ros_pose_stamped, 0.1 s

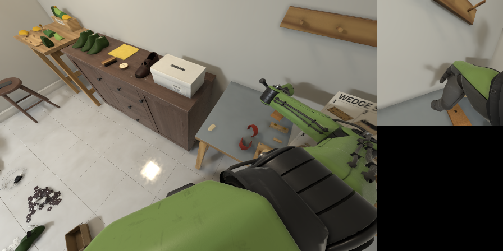R 419 -688 113, 40 -44 -81, -21 -90 39, 34, tips 15 13 124, 15 81 125, 6 43 74, -10 40 66. Base. Head -22 58. Camera 114 -26 617, 49 -20 -85, -38 -93 0
pose: {position: {x: 0.4190, y: -0.6882, z: 0.1128}, orientation: {x: 0.948, y: -0.059, z: 0.222, w: 0.219}}
gripper: {position: 0.0342}
thumb: {thumb_x: 0.0147, thumb_y: 0.0127, thumb_z: 0.1242}
index: {index_x: 0.0148, index_y: 0.0805, index_z: 0.1255}
middle: {middle_x: 0.0063, middle_y: 0.0433, middle_z: 0.0745}
ring: {ring_x: -0.0097, ring_y: 0.0402, ring_z: 0.0661}
base: {forward: 0.0000, left: 0.0000, turn_left: 0.000}
head: {pan: -0.385, tilt: 1.012}

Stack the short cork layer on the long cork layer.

pose: {position: {x: 0.3961, y: -0.7299, z: 0.1182}, orientation: {x: 0.926, y: -0.191, z: 0.230, w: 0.229}}
thumb: {thumb_x: 0.0146, thumb_y: 0.0127, thumb_z: 0.1242}
index: {index_x: 0.0149, index_y: 0.0808, index_z: 0.1255}
middle: {middle_x: 0.0063, middle_y: 0.0433, middle_z: 0.0746}
ring: {ring_x: -0.0098, ring_y: 0.0403, ring_z: 0.0659}
